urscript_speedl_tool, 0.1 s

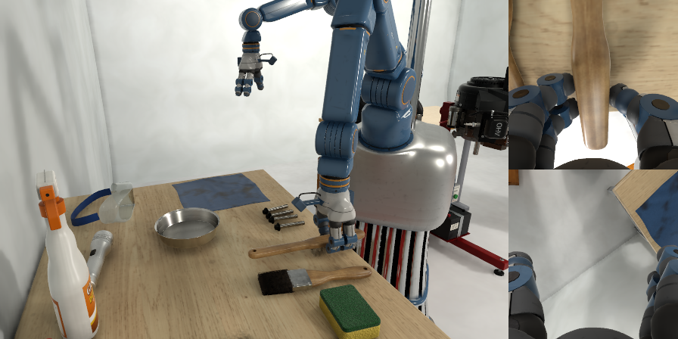R -12 176 1288, 0 100 0, -43 0 -90, 115, tips 0 -72 116, 15 70 117, -15 70 117. L 157 415 687, 0 100 0, -32 0 95, 27, tips 0 25 116, 15 -25 117, -15 -24 118. Camera 450, -1 35 94, 100 2 0

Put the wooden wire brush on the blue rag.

speedl(in_tool([0.000, 0.000, 0.000, 0.00, 0.00, 0.00]), a=5) # right
rq_move(0) # right
set_thumb([0.000, 0.000, 0.000]) # right
set_index([0.000, 0.000, 0.000]) # right
set_middle([0.000, 0.000, 0.000]) # right
speedl(in_tool([0.000, 0.000, 0.000, 0.00, 0.00, 0.00]), a=5) # left
rq_move(231) # left
set_thumb([0.000, -0.055, -0.029]) # left
set_index([0.000, 0.041, -0.019]) # left
set_middle([0.000, 0.046, -0.019]) # left
